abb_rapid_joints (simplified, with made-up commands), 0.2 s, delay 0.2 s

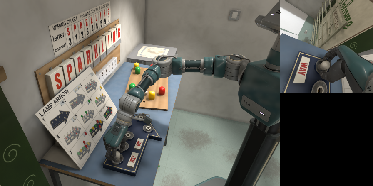R joints 80 44 -88 83 76 -47 11, 658 -143 60, 1 -1 -100, 86 52 0, 34, tips 15 22 124, 24 71 125, 7 71 125, -10 40 66, -21 39 59. Torso joints 701. Base. Camera 840 417 758, -37 -75 -55, -90 43 3
MoveAbsJ [79.6,43.6,-88.3,82.6,75.7,-47.3,11.1], v10, fine, tool0;
g_MoveTo 34.4;
Set_thumb [15.0,22.0,124.4];
Set_index [24.1,71.3,125.1];
Set_middle [6.7,71.3,125.2];
Set_ring [-10.0,40.1,65.7];
Set_little [-21.5,39.0,59.3];
Set_torso [700.6];
Set_base [0.0,0.0,0.0];

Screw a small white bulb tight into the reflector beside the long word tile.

MoveAbsJ [75.8,37.5,-78.7,63.6,105.9,-60.9,-49.9], v400, fine, tool0;
g_MoveTo 34.2;
Set_thumb [14.7,22.2,124.4];
Set_middle [6.7,72.3,125.2];
Set_ring [-10.0,40.0,65.0];
Set_little [-20.7,39.0,58.7];
Set_base [0.0,0.1,0.0];
